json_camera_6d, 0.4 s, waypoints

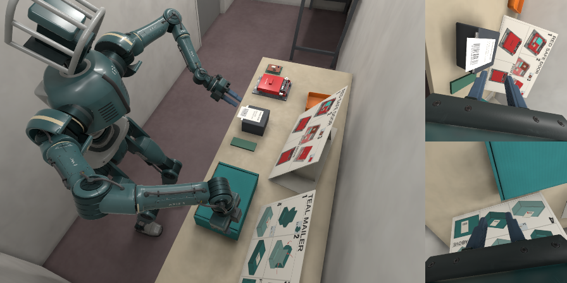R 55 262 821, 19 64 75, 44 -74 51, 36. L 115 -187 1220, 83 55 11, 37 -39 -85, 36. Base. Camera 1833, -6 -59 -80
{"right": {"position": [0.055, 0.262, 0.821], "rotation": [-0.878, -0.230, 0.420, 0.439, -0.736, 0.515], "gripper": 0.036}, "left": {"position": [0.115, -0.187, 1.220], "rotation": [0.418, -0.743, 0.522, 0.368, -0.387, -0.846], "gripper": 0.036}, "base": [0.000, 0.000, 0.000]}

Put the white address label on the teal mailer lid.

{"right": {"position": [0.056, 0.263, 0.821], "rotation": [-0.878, -0.231, 0.420, 0.439, -0.737, 0.514], "gripper": 0.036}, "left": {"position": [0.117, -0.187, 1.219], "rotation": [0.418, -0.743, 0.522, 0.369, -0.386, -0.846], "gripper": 0.036}, "base": [-0.029, -0.003, 0.052]}
